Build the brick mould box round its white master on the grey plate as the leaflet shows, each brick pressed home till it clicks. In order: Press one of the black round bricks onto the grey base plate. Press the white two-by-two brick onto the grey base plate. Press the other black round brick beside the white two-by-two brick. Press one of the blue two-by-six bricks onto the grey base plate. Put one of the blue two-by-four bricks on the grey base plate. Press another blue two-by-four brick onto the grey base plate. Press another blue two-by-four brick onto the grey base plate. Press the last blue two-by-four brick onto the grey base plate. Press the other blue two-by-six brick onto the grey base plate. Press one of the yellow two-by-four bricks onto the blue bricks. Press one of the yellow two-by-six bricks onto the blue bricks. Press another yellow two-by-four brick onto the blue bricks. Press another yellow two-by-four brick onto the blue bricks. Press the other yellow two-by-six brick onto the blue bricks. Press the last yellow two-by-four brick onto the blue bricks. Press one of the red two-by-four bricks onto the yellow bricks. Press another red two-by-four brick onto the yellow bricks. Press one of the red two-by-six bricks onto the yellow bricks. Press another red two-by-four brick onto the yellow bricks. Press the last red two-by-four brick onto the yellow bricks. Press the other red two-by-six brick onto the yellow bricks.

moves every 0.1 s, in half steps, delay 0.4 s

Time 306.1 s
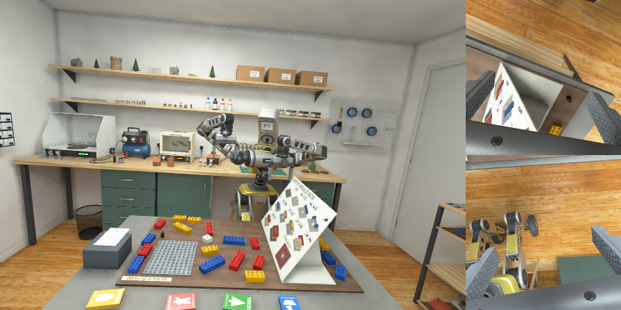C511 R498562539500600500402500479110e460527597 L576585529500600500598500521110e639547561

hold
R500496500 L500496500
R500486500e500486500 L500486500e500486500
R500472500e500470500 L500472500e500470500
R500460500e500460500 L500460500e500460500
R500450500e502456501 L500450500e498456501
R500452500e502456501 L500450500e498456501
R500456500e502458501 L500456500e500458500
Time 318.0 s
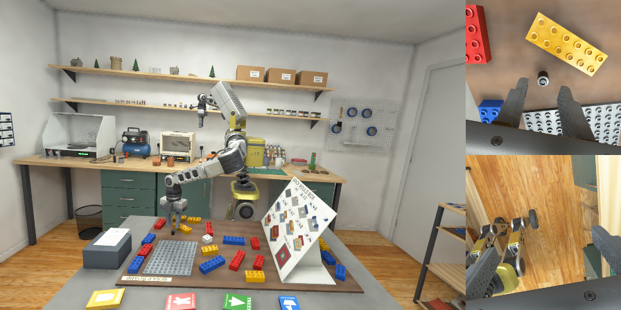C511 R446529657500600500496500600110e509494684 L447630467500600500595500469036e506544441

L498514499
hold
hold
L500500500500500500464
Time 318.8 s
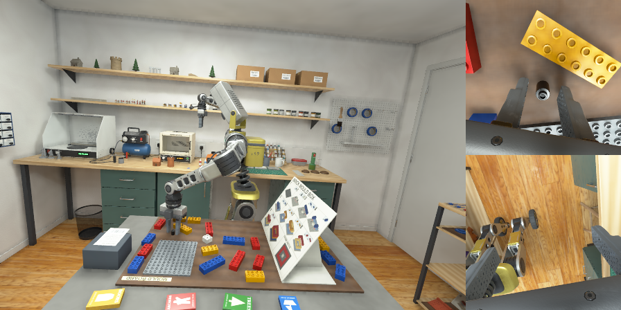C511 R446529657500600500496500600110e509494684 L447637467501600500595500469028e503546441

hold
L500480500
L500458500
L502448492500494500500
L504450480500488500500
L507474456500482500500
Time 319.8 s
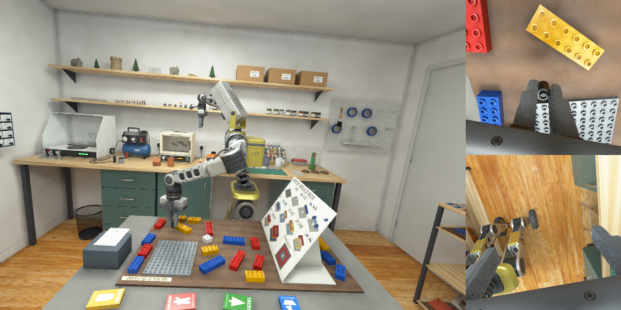C511 R446529657500600500496500600110e509494684 L448626462500600500597500477015e510543440

L508508444500480500500
L505512470498486499500
L503512490
L501508498
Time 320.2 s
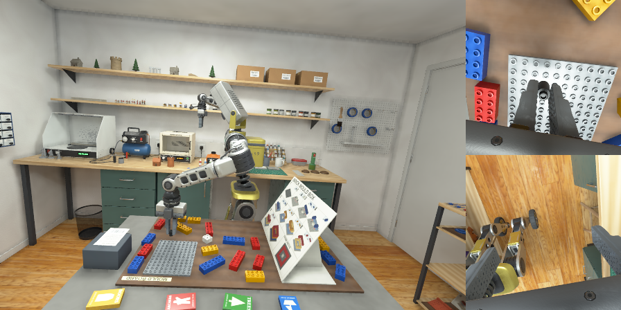C511 R446529657500600500496500600110e509494684 L451626443500600501600500496015e517542440

hold
hold
hold
L500512500
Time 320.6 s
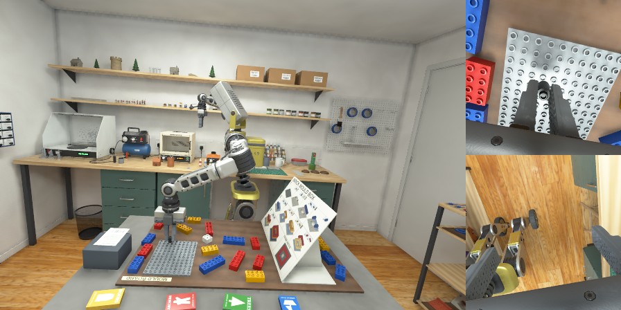C511 R446529657500600500496500600110e509494684 L452628439500600500600500502015e516542440

L500524500
L500526500
L500524500
L501516498
L501508498
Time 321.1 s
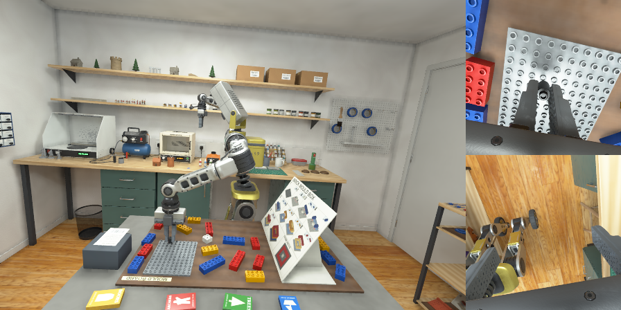C511 R446529657500600500496500600110e509494684 L452630439500600500600500502015e515542440

L500504500
L501504502
hold
L501504504
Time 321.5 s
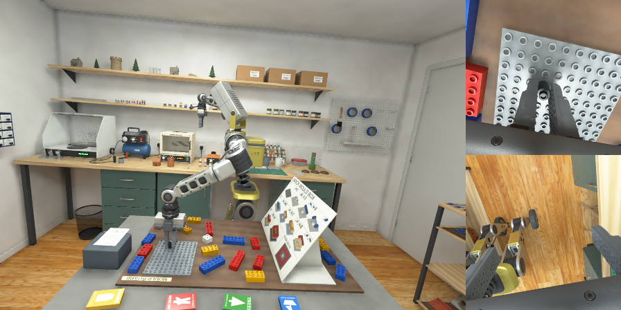C511 R445529657500600500496500600110e509494684 L452635439500600500600500502015e514543440

L499504504
L497504503
L496504499
hold
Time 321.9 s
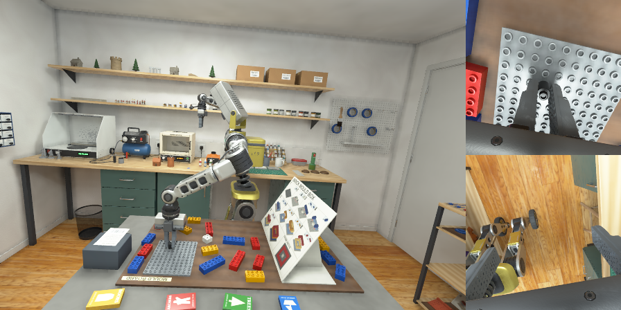C511 R446529657500600500496500600110e509494684 L452635439500600500600500503015e514543440

L501504498
L502502499
L502504499
L502504501
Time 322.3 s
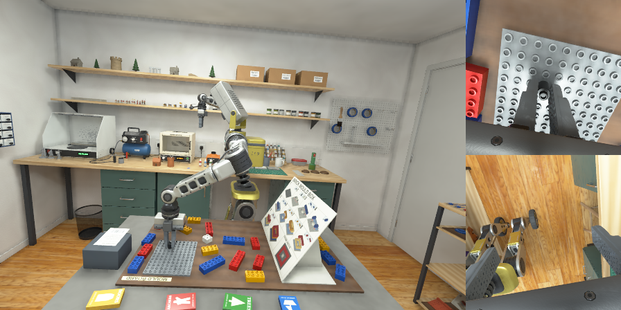C511 R446529657500600500496500600110e509494684 L451635439500600500600500502015e513543440

L502506501
L502508501
hold
hold
L502508501
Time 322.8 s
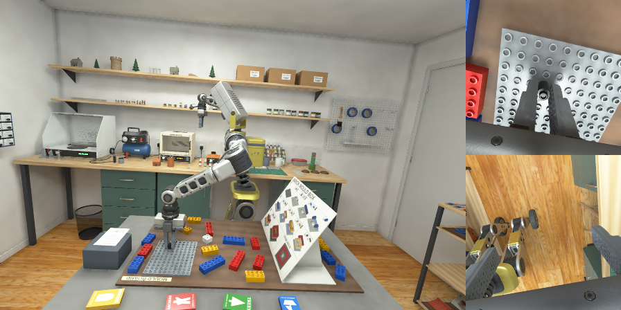C511 R446529657500600500496500600110e509494684 L451635439500600500600500502015e513543440

L502510501
L502512501
L502514501
L502510501
L502508501
L502506501
L502504501501500498510
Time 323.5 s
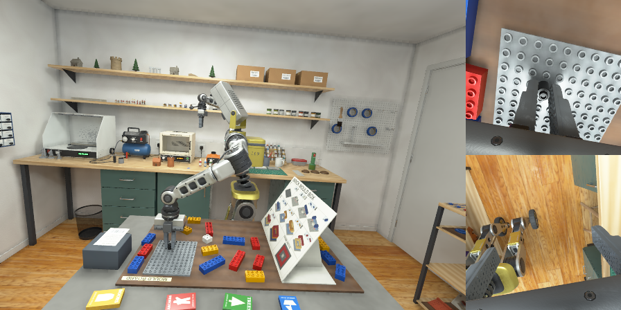C511 R446529657500600500496500600110e509494684 L451636439500600500600500502015e513543440

L502504501501500498507
hold
hold
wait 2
L500480500
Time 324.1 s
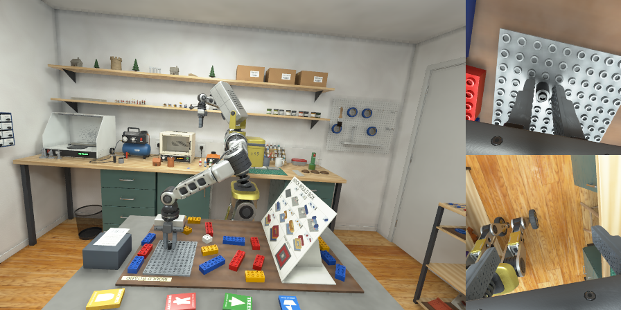C511 R446529657500600500496500600110e509494684 L452636439501600500600499502022e512543440

L502460501499498502500
L510452507499486502500
L525456516500474500500
L550476529500464500500
L574496540500458500520
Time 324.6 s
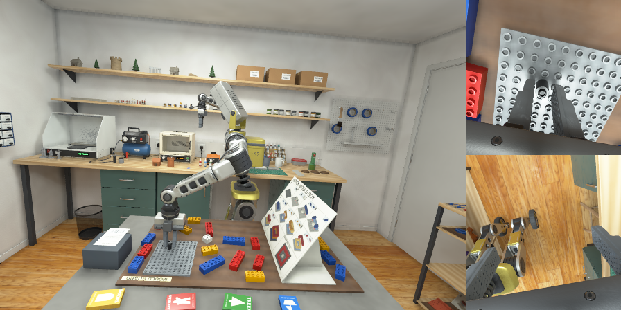C511 R445529657500600500496500600110e509494684 L452632439500600500600500503022e515542440

L584502548502454501500e575486514
L585500550502452501500e573486520
L585496550500454500500e576482525
L582494547500456500500
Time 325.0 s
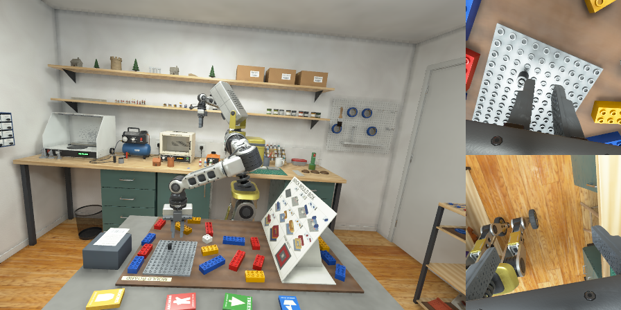C511 R445529657500600500496500600110e509494684 L462626445500600500596500528024e527539441

L562502537502462501500
L539512522501470498500
L518514510501480498500
L507512504501490498500
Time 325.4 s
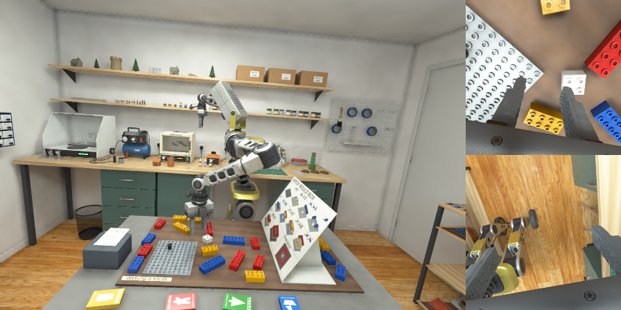C511 R446529657500600500496500600110e509494684 L481625456499600500580501560042e544535446

L502506501500496500500
hold
hold
L500516500
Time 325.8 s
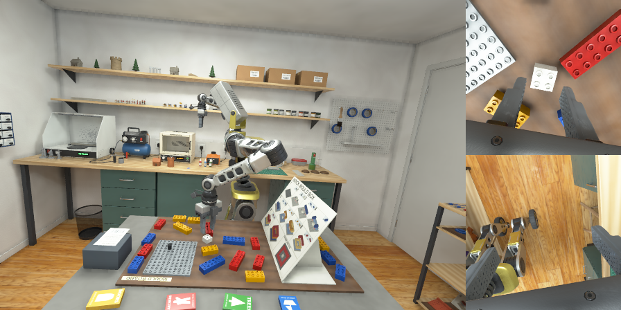C511 R445529657500600500496500600110e509494684 L487628459500600500569500572042e546534448

L499532498
L499536498
L500532500
L500524500
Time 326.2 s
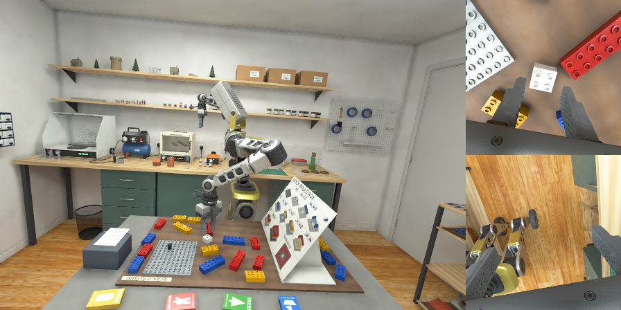C511 R446529657500600500496500600110e509494684 L487629459499600500569500573042e546534447

L500514500
hold
hold
L500500500500500500460
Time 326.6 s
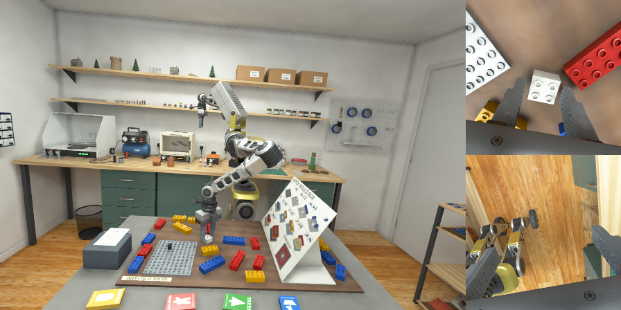C511 R446529657500600500496500600110e509494684 L486636459499600500569500573042e541536445

Le506506502
hold
hold
hold
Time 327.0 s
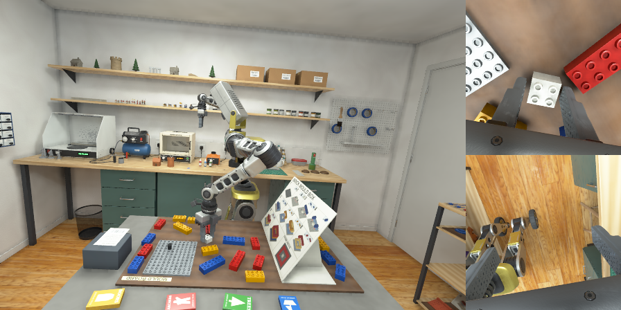C511 R446529657500600500496500600110e509494684 L487637459500600500569500573036e540536445

hold
L500480500
L498458499500498500500
L492448491500488500500
L481452480500476500500
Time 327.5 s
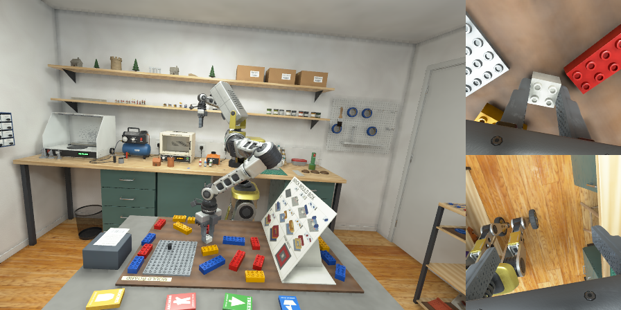C511 R445529657500600500496500600110e509494684 L487637459500600500569500573031e541537445

L460474459500466500500
L442496441500458500500
L431502430500454500500
L428500425500452500500
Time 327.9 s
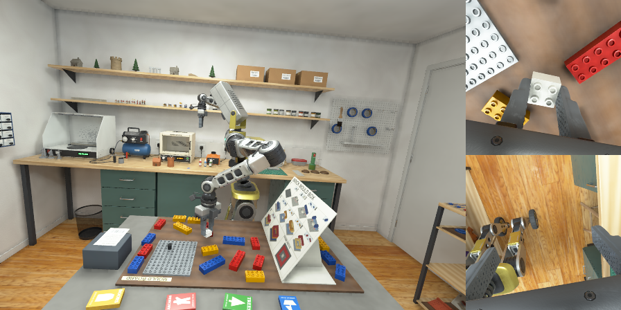C511 R446529657500600500496500600110e509494684 L485627457499600500562500579031e546535447

L428496427499452502500
L433494430498456501500
L447500445498462499500
L465512465498468499500
